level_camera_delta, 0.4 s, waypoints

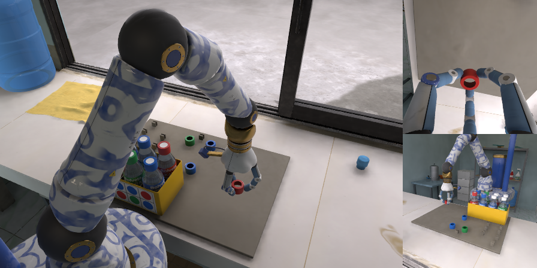R 78 667 588, 0 100 0, 63 0 78, 32, tips 0 -23 146, 20 12 146, -22 12 146. Base. Camera 748, -2 63 78, 100 3 0

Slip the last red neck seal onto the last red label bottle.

R436431511500494500485t500508497i490494496m509495496 B500500500
